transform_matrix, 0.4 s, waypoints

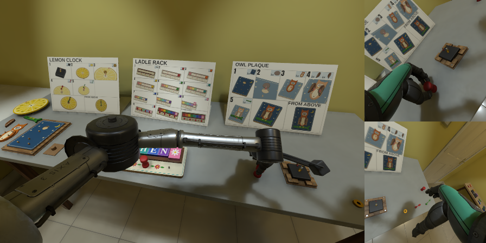R 421 -411 270, -1 0 -100, 69 -72 -1, 96, tips 15 -12 123, 21 106 124, 4 106 125, -13 107 122, -28 104 102. L 488 -173 44, -2 -1 -100, -92 38 1, 22, tips 15 -27 125, 24 -64 126, 6 -63 125, -10 -40 66, -21 -39 60. Base. Head 11 32. Camera 148 18 494, 76 17 -63, 20 -98 -3
right matrix: 0.720 0.694 -0.007 0.421 0.694 -0.720 0.002 -0.411 -0.004 -0.006 -1.000 0.270; gripper: 0.096; thumb: 0.015 -0.012 0.123; index: 0.021 0.106 0.124; middle: 0.004 0.106 0.125; ring: -0.013 0.107 0.122; little: -0.028 0.104 0.102
left matrix: -0.381 -0.924 -0.016 0.488 -0.924 0.381 -0.007 -0.173 0.012 0.012 -1.000 0.044; gripper: 0.022; thumb: 0.015 -0.027 0.125; index: 0.024 -0.064 0.126; middle: 0.006 -0.063 0.125; ring: -0.010 -0.040 0.066; little: -0.021 -0.039 0.060
base: 0.000 0.000 0.000
head: 0.199 0.551

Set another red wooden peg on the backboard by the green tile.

right matrix: 0.720 0.694 -0.007 0.421 0.694 -0.720 0.002 -0.411 -0.004 -0.007 -1.000 0.270
left matrix: -0.381 -0.925 -0.016 0.489 -0.925 0.381 -0.006 -0.171 0.012 0.013 -1.000 0.056; gripper: 0.004; thumb: 0.017 -0.045 0.119; index: 0.023 -0.054 0.122; middle: 0.005 -0.056 0.122; ring: -0.010 -0.040 0.061; little: -0.020 -0.039 0.055
head: 0.201 0.549
